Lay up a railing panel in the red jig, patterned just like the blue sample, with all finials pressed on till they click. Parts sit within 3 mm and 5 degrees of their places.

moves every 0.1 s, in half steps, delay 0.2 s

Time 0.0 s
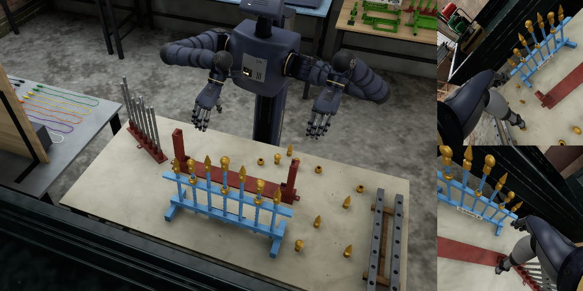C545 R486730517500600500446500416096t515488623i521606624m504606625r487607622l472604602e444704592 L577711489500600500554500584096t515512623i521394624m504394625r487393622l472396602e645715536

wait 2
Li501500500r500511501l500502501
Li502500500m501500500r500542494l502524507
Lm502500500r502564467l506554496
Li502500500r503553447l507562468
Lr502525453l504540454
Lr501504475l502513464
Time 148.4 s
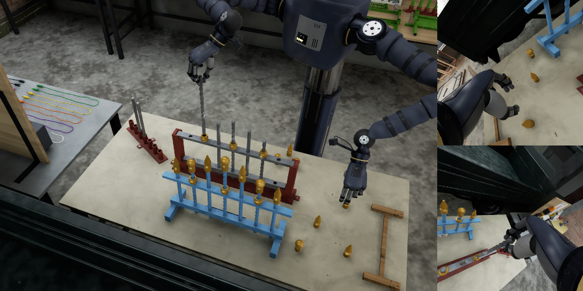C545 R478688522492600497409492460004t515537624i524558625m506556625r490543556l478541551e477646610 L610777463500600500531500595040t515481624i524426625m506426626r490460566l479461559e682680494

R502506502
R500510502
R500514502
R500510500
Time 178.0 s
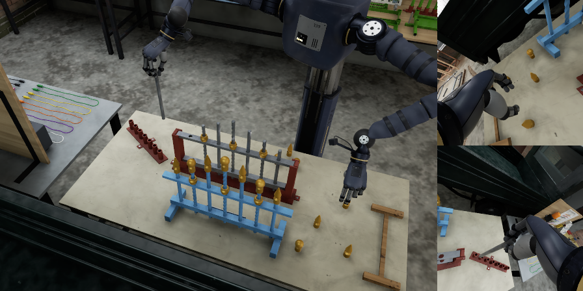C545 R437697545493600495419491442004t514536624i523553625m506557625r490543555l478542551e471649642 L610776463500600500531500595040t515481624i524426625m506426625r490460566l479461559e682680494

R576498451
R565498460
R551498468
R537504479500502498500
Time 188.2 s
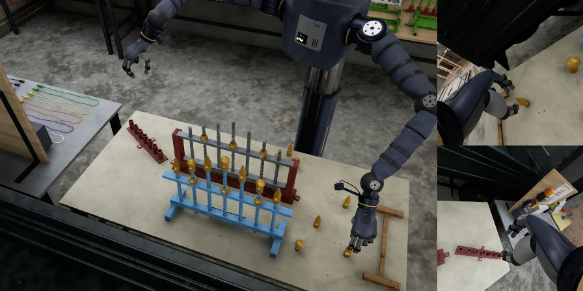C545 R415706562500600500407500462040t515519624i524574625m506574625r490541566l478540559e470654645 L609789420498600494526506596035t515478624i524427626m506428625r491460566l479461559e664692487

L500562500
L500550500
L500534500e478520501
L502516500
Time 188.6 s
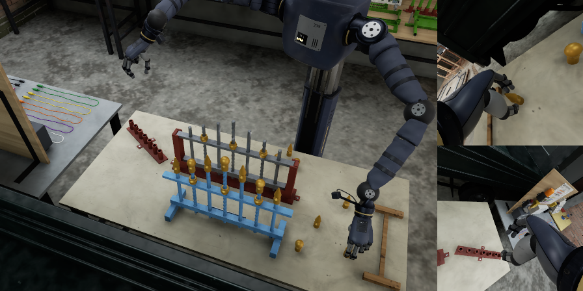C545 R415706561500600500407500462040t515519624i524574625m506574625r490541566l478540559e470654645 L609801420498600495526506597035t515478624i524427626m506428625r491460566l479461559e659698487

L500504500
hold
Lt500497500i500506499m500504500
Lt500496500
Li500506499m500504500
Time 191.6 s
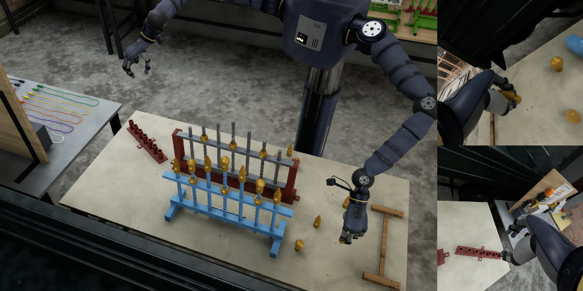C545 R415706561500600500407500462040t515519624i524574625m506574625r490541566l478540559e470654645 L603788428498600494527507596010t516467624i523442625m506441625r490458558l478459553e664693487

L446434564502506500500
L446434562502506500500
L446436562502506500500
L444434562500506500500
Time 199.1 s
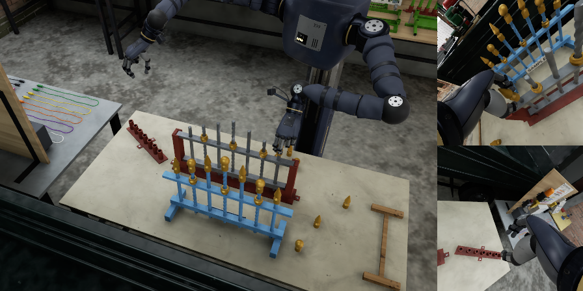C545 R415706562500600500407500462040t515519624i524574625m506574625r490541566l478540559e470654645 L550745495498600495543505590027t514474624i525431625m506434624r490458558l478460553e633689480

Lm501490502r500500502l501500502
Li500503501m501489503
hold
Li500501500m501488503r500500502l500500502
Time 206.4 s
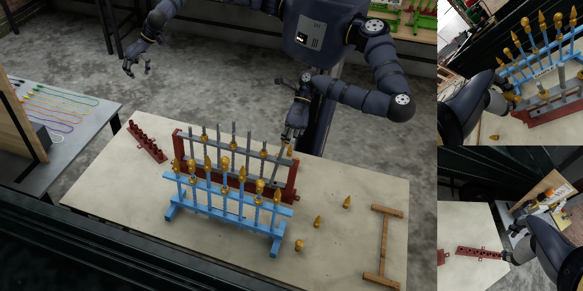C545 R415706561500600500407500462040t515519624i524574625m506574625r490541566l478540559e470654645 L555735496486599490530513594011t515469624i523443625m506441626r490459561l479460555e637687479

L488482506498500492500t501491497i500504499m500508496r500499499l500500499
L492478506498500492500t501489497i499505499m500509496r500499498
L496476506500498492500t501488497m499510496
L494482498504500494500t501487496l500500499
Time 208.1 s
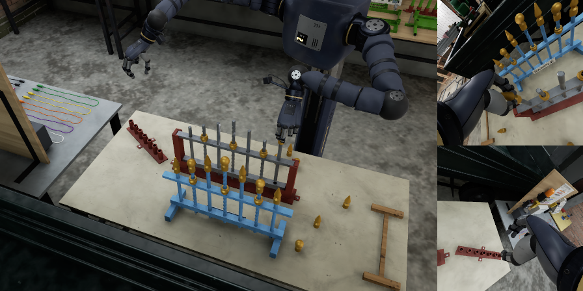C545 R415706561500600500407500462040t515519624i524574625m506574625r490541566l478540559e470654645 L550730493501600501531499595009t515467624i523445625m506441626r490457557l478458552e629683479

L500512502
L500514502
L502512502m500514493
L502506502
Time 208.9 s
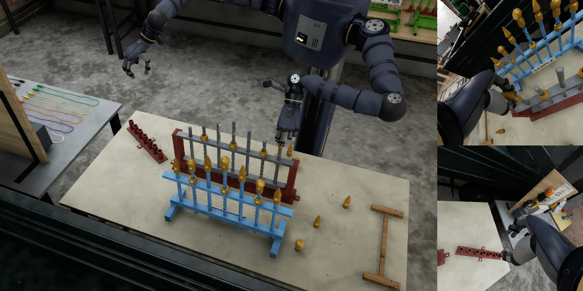C545 R415706561500600500407500462040t515519624i524574625m506574625r490541566l478540559e470654645 L550734493501600499531501595009t515467624i524445625m507441626r489457556l478458551e629686479

hold
L502516500
L502536500e504510502
L502542500e504512502
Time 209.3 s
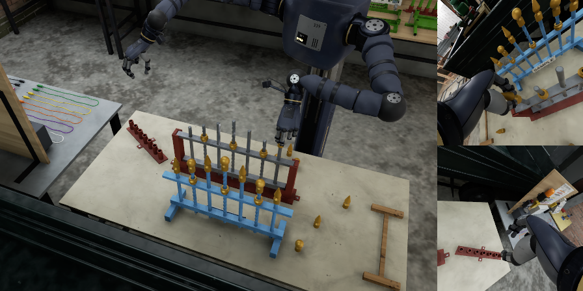C545 R415706561500600500407500462040t515519624i524574625m506574625r490541566l478540559e470654645 L550734493502600499531500595009t515467624i524445625m507441626r489457556l478458551e629686479

L500534500e500514504
L500526502e502510502
L500516502
L502508502
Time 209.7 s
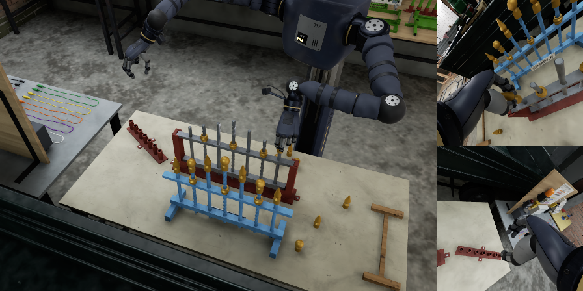C545 R415706561500600500407500462040t515519624i524574625m506574625r490541566l478540559e470653645 L550742493502600499531500595009t515467624i524445625m507441626r489457556l478458551e629688480

Lt501483494i499505498m499515492
hold
hold
L500502500t500487496i499503499m498511495
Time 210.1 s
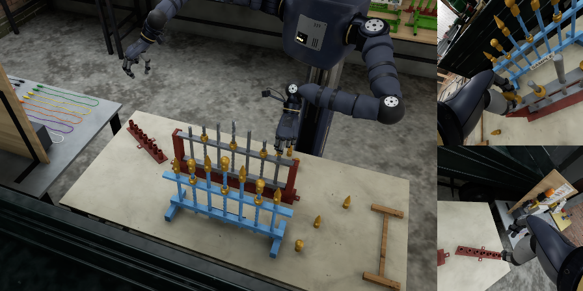C545 R415706561500600500407500462040t515519624i524574625m506574625r490541566l478540559e470653645 L550744493502600499531500595009t515467624i524445625m507441626r489457556l478458551e629689480

Lt500495499i499501500m499504499
Lt500501500i500499500m500499500
Lt500502500i500498500m501498500
Lt500503500i500496500m501496500
Lt500504500i500495500m500495500
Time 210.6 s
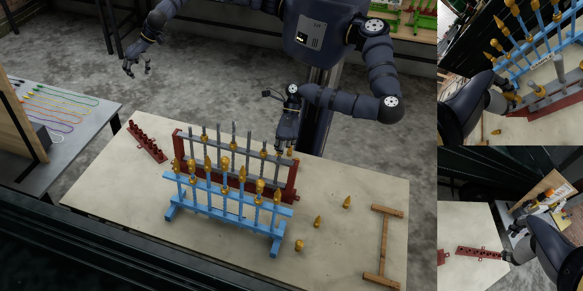C545 R415706561500600500407500462040t515519624i524574625m506574625r490541566l478540559e470653645 L550744493502600499532500595011t515469624i524445625m507440626r489457556l478458551e629689480

Lt500511500i501483500m500486499r500502503l500502504
Li500483500m499489499r500501503l500501503
Lt500506500i499489500m499493499r500501505l501502506
Lt500501500r500501503l501501504
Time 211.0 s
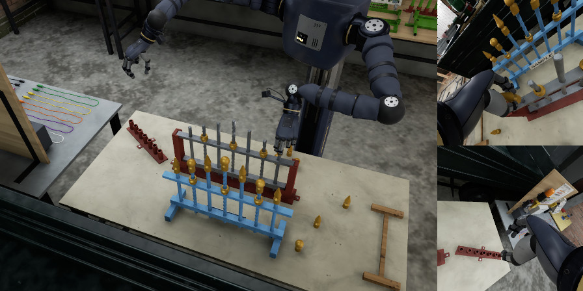C545 R415706561500600500407500462040t515519624i524574625m506574625r490541566l478540559e470653645 L550745493502600500531500595022t515473624i525438625m507434626r490457557l478459551e629689480

Lr501503504l500500503
Lr500502504l500500502
Lr500501503
Lr500500502l501500502
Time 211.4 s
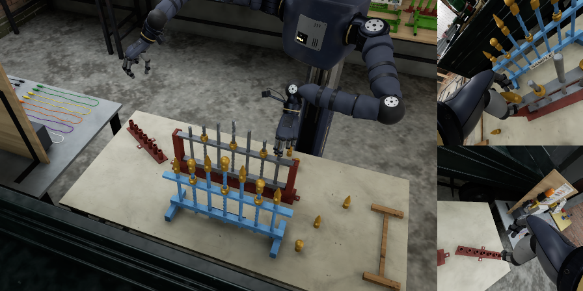C545 R415706561500600500407500462040t515519624i524574625m506574625r490541566l478540559e470653645 L550745493502600500531499595037t515479624i524427625m506427625r490459562l478461557e629689480

Lr500499502
Ll501500501
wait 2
L500500498
hold
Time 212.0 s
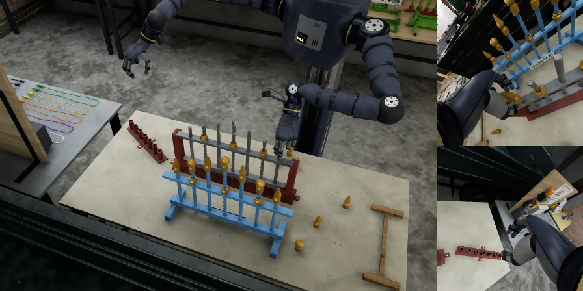C545 R415706561500600500407500462040t515519624i524574625m506574625r490541566l478540559e470653645 L550745493502600500531500595036t515479624i524427625m506427625r490460566l479460559e629689480

hold
hold
L500474500
L500448500
L502430500
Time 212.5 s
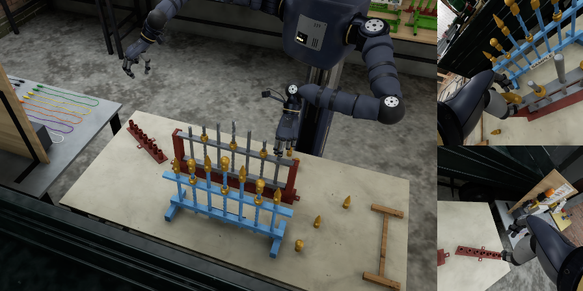C545 R415706561500600500407500462040t515519624i524574625m506574625r490541566l478540559e470653645 L550745493502600500531500595036t515479624i524427625m506427625r490460566l479461560e629689480

L502428504
L498440514498504500500
L497458528498512500500
L494478552500520500500e482486499
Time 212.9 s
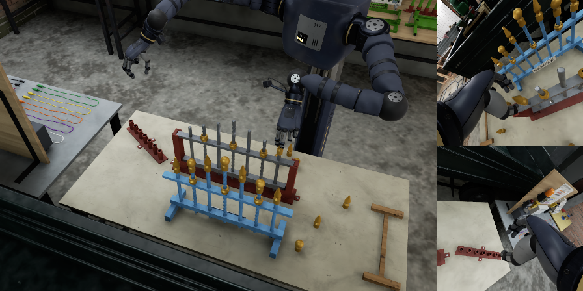C545 R415706561500600500407500462040t515519624i524574625m506574625r490541566l478540559e470653645 L550732493502600500531500595036t515479624i524427625m506427625r490460566l479461560e629684479

L493494574500528502500
L495520582498528502500
L499548582498524500500
L502570572500520500500
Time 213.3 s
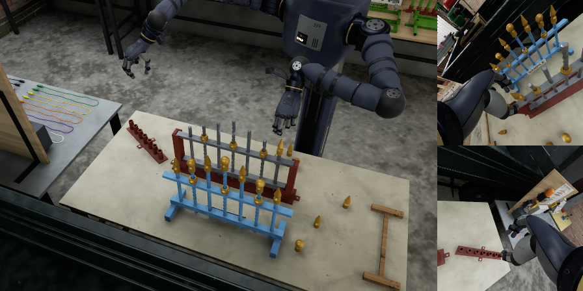C545 R415706561500600500407500462040t515519624i524574625m506574625r490541566l478540559e470653645 L549726506500600498547501588036t515479624i524427625m506427625r490460566l479461560e624683479

L504584564500514502500e478550515
L508592554500510502500e481552519
L508594550500508502500e485556521
L510594548500506502500e489560524
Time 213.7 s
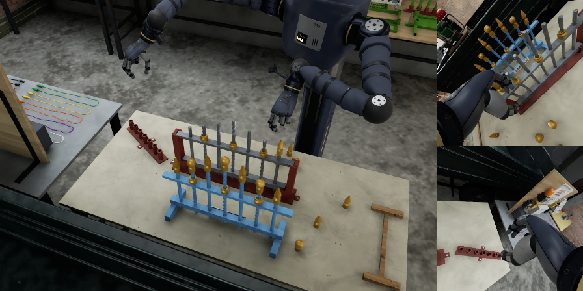C545 R415706561500600500407500462040t515519624i524574625m506574625r490541566l478540559e470653645 L549740519500600497557502582036t515479624i524427625m506427625r490460566l479461560e619691482

L514594546498506502500e491558526
L522594547498508502500e497556526
L530590547500510502500e503550526
L544582549500512502500
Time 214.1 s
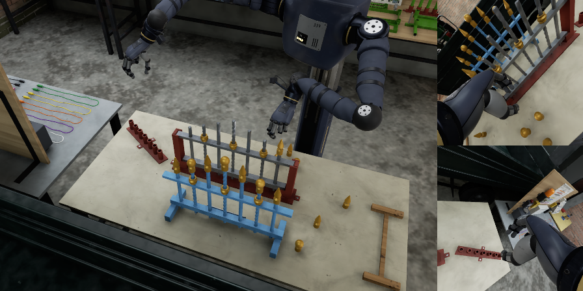C545 R415706561500600500407500462040t515519624i524574625m506574625r490541566l478540559e470653645 L552760529499600497561503579036t515479624i524427625m506427625r490460566l479461560e616703487

L556572550498514502500
L572558546498516502500e531534517
L577544541500516502500e536522509
L561538530500512502500e530516507
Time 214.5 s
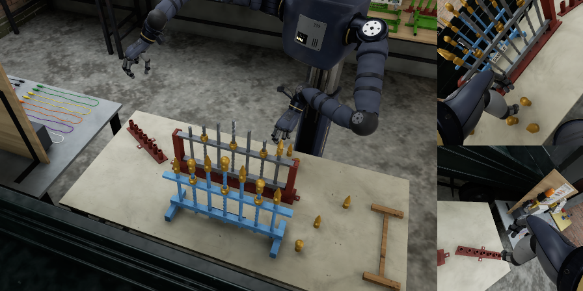C545 R415706561500600500407500462040t515519624i524574625m506574625r490541566l478540559e470653645 L560778540497600496568505573036t515479624i524427625m506427625r490460566l479461560e619714492

L539536517500508500500
L516524507
hold
L500500500
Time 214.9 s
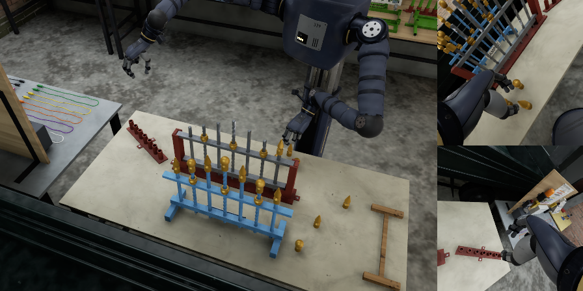C545 R415706561500600500407500462040t515519624i524574625m506574625r490541566l478540559e470653645 L573787546495600496575506566036t515479624i524427625m506427625r490460566l479461560e625718494

hold
L500502498
L500524500
L500546500
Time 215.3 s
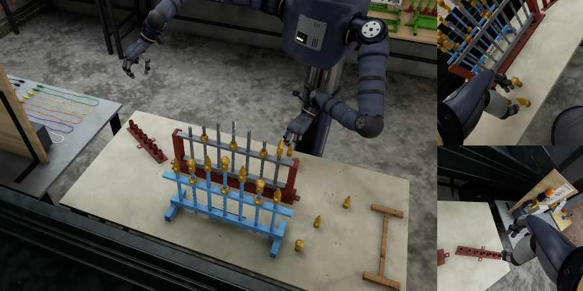C545 R415706561500600500407500462040t515519624i524574625m506574625r490541566l478540559e470653645 L574788547496600496575506566036t515479624i524427625m506427625r490460566l479461560e626718494

L500560502e517528519
L500560502e521530523
L500548500e513522518
L500534500e502512510
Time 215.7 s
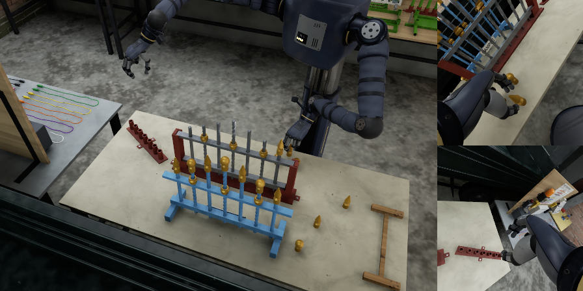C545 R415706561500600500407500462040t515519624i524574625m506574625r490541566l478540559e470653645 L574800547496600496575506566036t515479624i524427625m506427625r490460566l479461560e628723498

L500518500
hold
hold
Lt500495500i500503500m500504500
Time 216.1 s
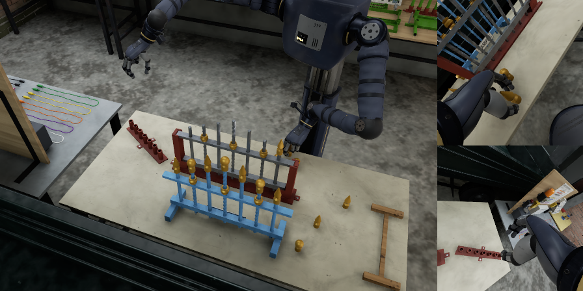C545 R415706561500600500407500462040t515519624i524574625m506574625r490541566l478540559e470653645 L574804547496600496575506566036t515479624i524427625m506427625r490460566l479461560e629725500

Li500504500m500505500
Lt500495500m500505500
Lt500495500i500504500m500505500
Lt500496500i500504500m500505500
Lt500496500i500504500m500505500
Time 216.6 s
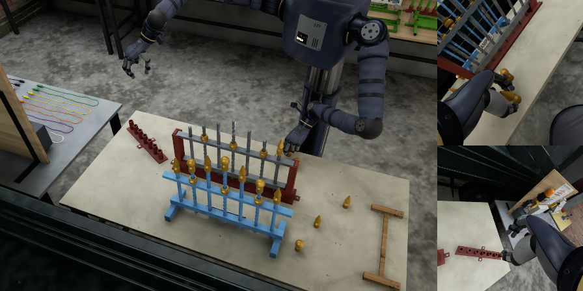C545 R415706561500600500407500462040t515519624i524574625m506574625r490541566l478540559e470653645 L574804547496600496575506566028t515474624i524431625m506432625r490460566l479461560e629725500

Lt500496500i500504500m500505500
Lt500496500i500504500m500505500
Lt500495500i500504500m500505500
Lt500499500i500504500m500501500
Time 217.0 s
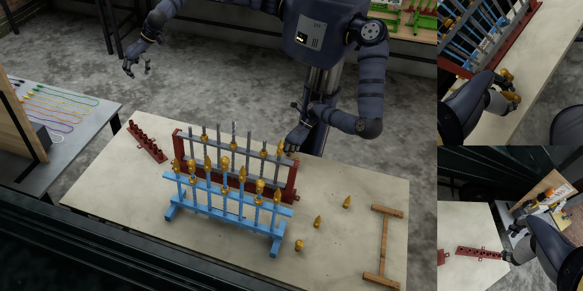C545 R415706561500600500407500462040t515519624i524574625m506574625r490541566l478540559e470653645 L574804547496600496575506566017t515469625i524436625m506438625r490460566l479461560e629725499

Li500504500
Lt500500499i500504500m500500499
Li500504500
Lt500495499i500501500m500503499
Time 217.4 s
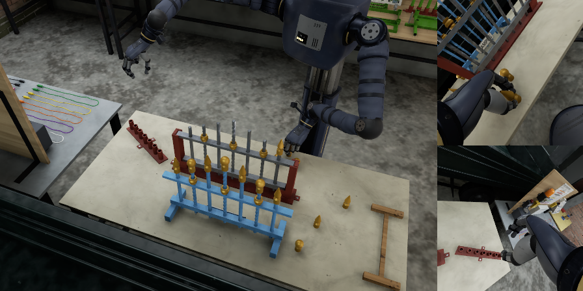C545 R415706561500600500407500462040t515519624i524574625m506574625r490541566l478540559e470653645 L574804547496600496575506566014t515468625i524440625m506439626r490460566l479461560e629725499

Lt501490498i499502499m500505499r500500498l500500499
Lm500504499r500500497l500500497
Lm500505498
Li500503499m500506498r500500497
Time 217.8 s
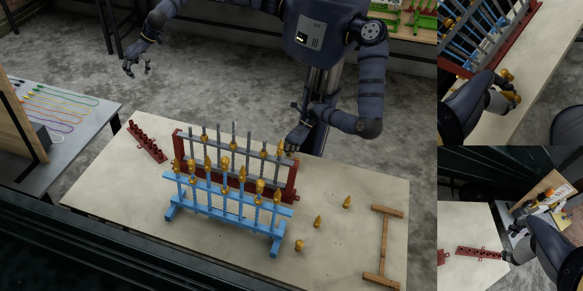C545 R415706561500600500407500462040t515519624i524574625m506574625r490541566l478540559e470653645 L574804547496600496575506566011t515467624i524442625m506440626r490460566l479460559e629725499

Lt500491497i500504498m500507497r500500497l501500498
Lt501490497i499505498l501499498
Lt501489496m499508496r500500497l501499498
L500498500t500491497i499503499m499507497l500500498
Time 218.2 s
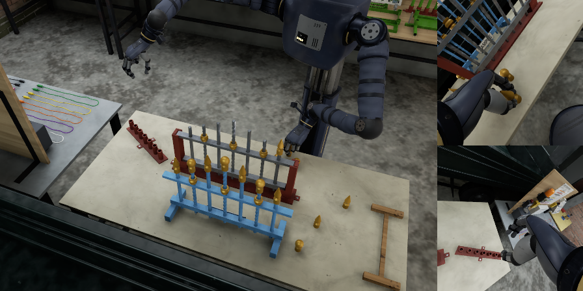C545 R415706561500600500407500462040t515519624i524574625m506574625r490541566l478540559e470653645 L574804547496600496575506566010t515466624i524442625m507439626r490460561l479460555e629725499

L500480500r500499497l500500498
L494458500l500500498
L474444499500504500500r500499498l500499498e483480485
L450442498500508500500e465476483
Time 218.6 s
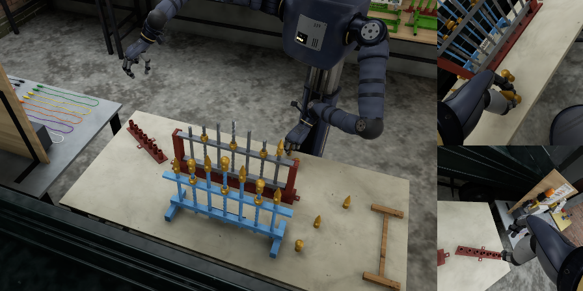C545 R415706561500600500407500462040t515519624i524574625m506574625r490541566l478540559e470653645 L574801547496600496575506566010t515466624i523442625m506439626r490459559l479460553e629725499

L428440494500510500500r500499498l500499499e451472484
L414440493500510500500e443470486
L408440495500510500500e438468490
L408440495500512500500t501492498r499499499e440466492
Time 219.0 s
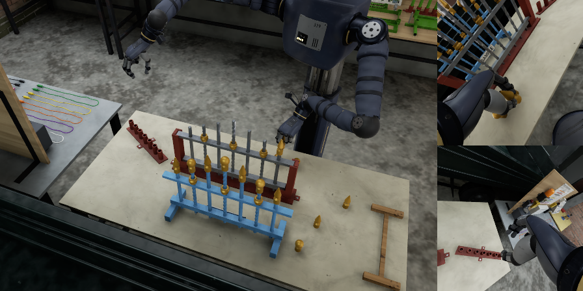C545 R415706561500600500407500462040t515519624i524574625m506574625r490541566l478540559e470653645 L562789546495600496578506562010t515466624i523442625m506439626r490458557l478459552e623720496

L410438495500512500500e442462492
L410438495500514500500e442458494
L410436495500514502500e444456496
L410436495500514502500e446456498
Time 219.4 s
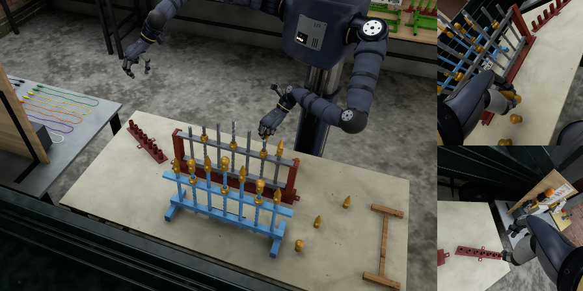C545 R415706561500600500407500462040t515519624i524574625m506574625r490541566l478540559e470653645 L542776545496600497583506555010t515466624i523442625m506440626r490458556l478458551e610712494

L410436495500514500500e446454502
L412436495500514500500e450454504
L412436493500514502500t500491497m500508496r500499500l500500499e454454506
L412436493500514502500e454452508
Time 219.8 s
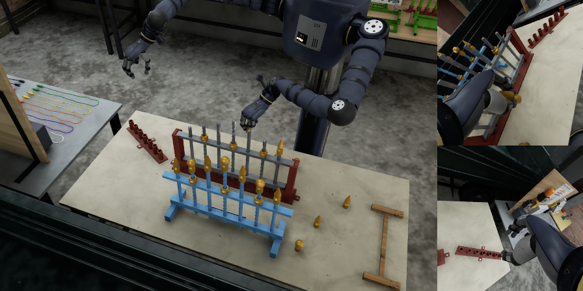C545 R415706561500600500407500462040t515519624i524574625m506574625r490541566l478540559e470654645 L522762544495600497589506546010t515466624i523442625m506440626r490458556l478458551e598703494

L410438489500514500500t500490497
L407444483500514500500t501489497i499504499m499509496
L405448477500512502500t501487496m499510495
L405452473500512502500
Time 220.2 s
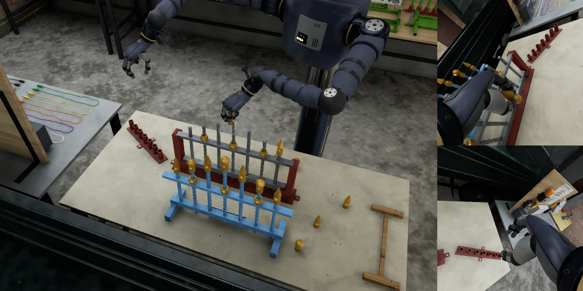C545 R415706561500600500407500462040t515519624i524574625m506574625r490541566l478540559e470653645 L500748542495600498594505535010t515466624i523442625m506440626r490457556l478458551e585691497

L407460465500512502500t501488496i499505498e459466525
L407466459500510502500
L406474453500510502500
L412484453500508500500
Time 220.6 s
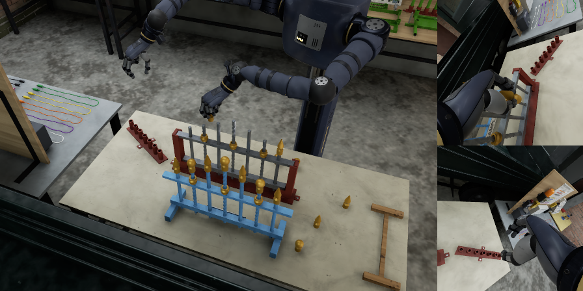C545 R415706561500600500407500462040t515519624i524574625m506574625r490541566l478540559e470653645 L482740536495600498596506528009t515465624i523442625m506440625r490457556l478458550e579685501

L433498460500506502500
L455508474500504502500
L480510487
hold
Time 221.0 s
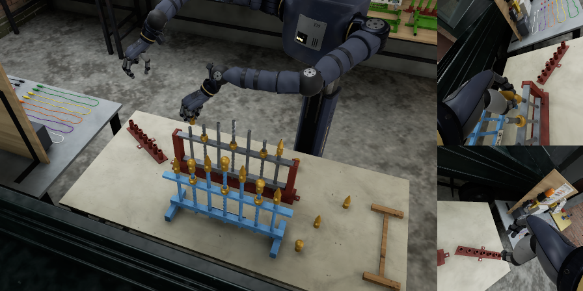C545 R415706561500600500407500462040t515519624i524574625m506574625r490541566l478540559e470653645 L465737528495600499597505522009t515465624i523442625m506440625r490457556l478458550e570683510

Lt500491497i500504499m500509495
L502500498t500493498i500502499m500508496
hold
L500502500498500500500
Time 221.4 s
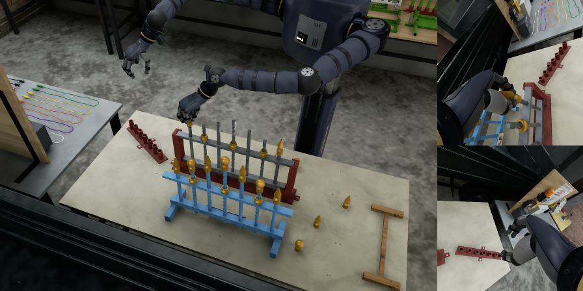C545 R415706561500600500407500462040t515519624i524574625m506574625r490541566l478540559e470653645 L464738527494600499597506522009t515466624i523442625m506440625r490457556l478458550e568684512

L502508502494500500500
L502514504492500500500
L502518502
L500520500
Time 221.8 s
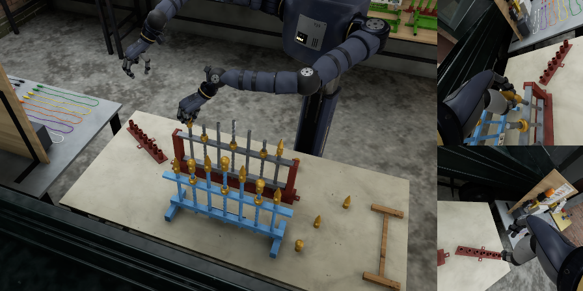C545 R415706561500600500407500462040t515519624i524574625m506574625r490541566l478540559e470653645 L464739527494600496597507522010t515466624i523442624m506440625r490457556l478458550e568684512

L500520498
L500518500
L502512500
L502504500
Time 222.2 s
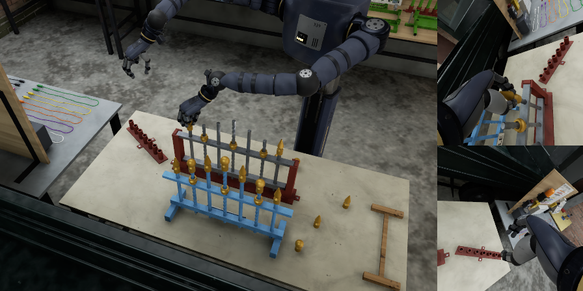C545 R415706561500600500407500462040t515519624i524574625m506574625r490541566l478540559e470653645 L464744527494600495597507522010t515466624i523442624m506440625r490457556l478458550e568686513

hold
hold
L500508500t500489497i499504499m500509495l501500501
L500514500t501479493i499508498m500514493r500501501e498500502
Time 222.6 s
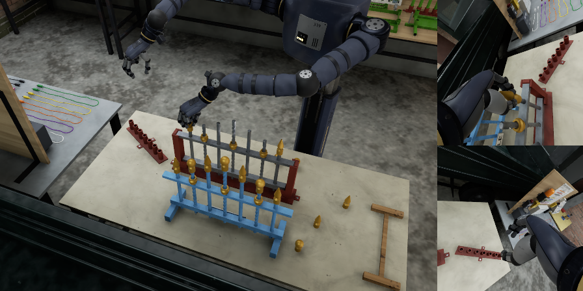C545 R415706561500600500407500462040t515519624i524574625m506574625r490541566l478540559e470653645 L464744527494600495597507521010t515466624i523442624m506440625r490457556l478458550e568687513

L502520500t503468486i498514495m499519490
L502526498t504463481i497516493m498522487
L500532498t505461478i496518491m498525485r500500499
L500536498t506460477i496519491m499522488r500499499
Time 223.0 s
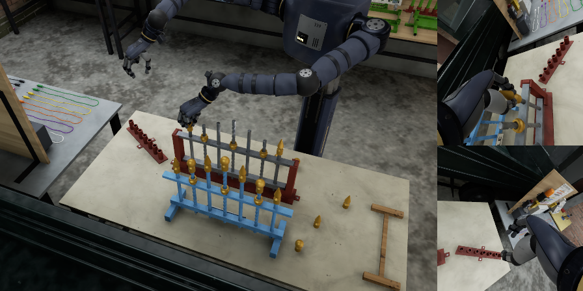C545 R416706561500600500407500462040t515519624i524574625m506574625r490541566l478540559e470653645 L464745527493600495597508521008t515464624i524443625m506439625r490458557l478459551e568686513

hold
L500536498
Lt508465480i493508495
Lt507470484i494505497m503521490
